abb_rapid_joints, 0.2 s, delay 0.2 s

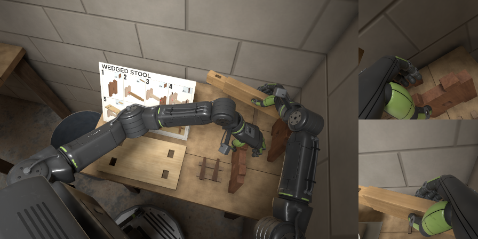R joints 87 21 -70 48 102 -55 23, 692 -50 341, -13 65 -75, 98 20 0, 21, tips 18 35 123, 23 70 125, 4 70 124, -12 82 122, -28 84 109. L joints 73 -1 -56 67 63 -75 -2, 548 -126 252, -6 -3 -100, -51 86 0, 52, tips 15 -14 124, 21 -80 125, 4 -80 125, -12 -81 122, -27 -82 109. Torso joints 475. Base. Camera 203 -159 1036, 33 32 -89, 67 -74 -2
T_ROB_R: MoveAbsJ [87.2,20.7,-70.3,48.3,101.6,-54.8,22.5], vmax, fine, tool0;
T_ROB_R: g_MoveTo 20.5;
T_ROB_R: Set_thumb [17.6,34.6,122.8];
T_ROB_R: Set_index [23.4,70.3,125.1];
T_ROB_R: Set_middle [4.2,69.8,123.8];
T_ROB_R: Set_ring [-12.5,81.6,121.8];
T_ROB_R: Set_little [-27.8,83.8,109.1];
T_ROB_L: MoveAbsJ [72.6,-0.9,-56.1,66.8,63.5,-75.2,-2.0], vmax, fine, tool0;
T_ROB_L: g_MoveTo 51.5;
T_ROB_L: Set_thumb [15.1,-13.6,124.3];
T_ROB_L: Set_index [21.0,-79.9,125.4];
T_ROB_L: Set_middle [4.1,-80.3,125.4];
T_ROB_L: Set_ring [-12.4,-81.0,121.7];
T_ROB_L: Set_little [-27.2,-82.3,109.0];
Set_torso [474.9];
Set_base [0.0,0.0,0.0];

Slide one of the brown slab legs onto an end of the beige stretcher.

T_ROB_R: MoveAbsJ [87.2,20.8,-70.2,48.4,101.6,-54.8,22.6], vmax, fine, tool0;
T_ROB_R: g_MoveTo 5.8;
T_ROB_R: Set_thumb [18.7,56.0,113.9];
T_ROB_R: Set_index [22.8,60.4,122.2];
T_ROB_R: Set_middle [3.8,60.6,120.1];
T_ROB_R: Set_ring [-12.5,81.4,121.8];
T_ROB_L: MoveAbsJ [67.9,-0.2,-57.6,67.9,60.8,-71.2,-2.2], vmax, fine, tool0;
T_ROB_L: g_MoveTo 51.9;
T_ROB_L: Set_thumb [15.2,-13.2,124.3];
T_ROB_L: Set_index [21.0,-80.1,125.4];
T_ROB_L: Set_middle [4.1,-79.6,125.4];
T_ROB_L: Set_ring [-12.5,-81.1,121.7];
